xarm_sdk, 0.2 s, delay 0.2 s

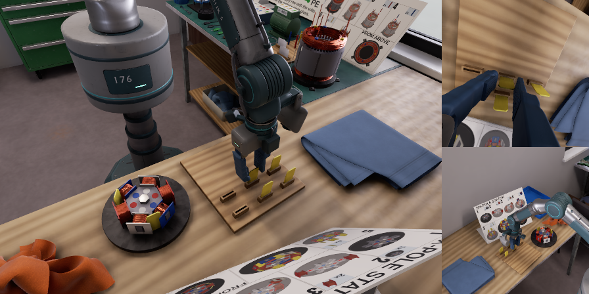R 634 249 870, -4 12 -99, -25 96 13, 34. Camera 994 7 1358, -65 26 -71, 34 94 3
arm.set_servo_cartesian([634.0, 249.4, 869.5, 172.8, -0.4, -165.3])
arm.set_gripper_position(320)

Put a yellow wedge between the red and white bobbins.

arm.set_servo_cartesian([634.5, 248.8, 869.8, 172.8, -0.3, -165.3])
arm.set_gripper_position(225)
